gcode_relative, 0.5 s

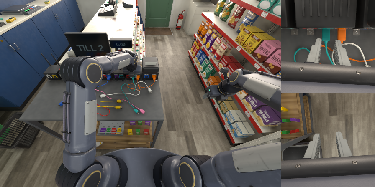R 415 -383 1010, 34 1 -94, 1 -100 0, 31. L 646 52 953, 34 -3 -94, -8 -100 0, 26. Base. Head 0 52. Camera 48 -2 1505, 62 0 -79, 0 -100 0

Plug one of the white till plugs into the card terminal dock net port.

T2 G91 G1 X-25.7 Y-34.7 Z4.4 A-0.1 B0.4 C-40.3 S28.7
M100 (base) -0.3 0.0 0.0
